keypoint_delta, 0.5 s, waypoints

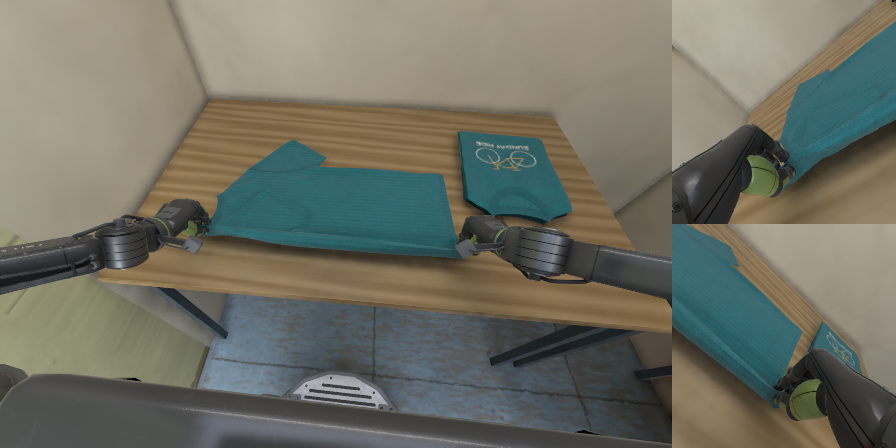R 296 554 324, 0 100 5, -1 -5 100, 0, tips 16 40 124, 22 53 126, 4 49 125, -12 47 122, -28 49 110. L -323 557 384, 2 97 25, -10 25 -96, 0, tips 20 -43 123, 22 -58 127, 1 -51 125, -13 -47 121, -28 -49 109. Base. Head 6 54. Camera 627, 0 81 58, 100 0 0

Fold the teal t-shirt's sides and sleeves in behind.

R497535469499500498499501498t506543474i496472485m501487493r500500500l500500500 L496534464501498505501497505t502463477i497531485m503512493r500499501l500500500 B500500500
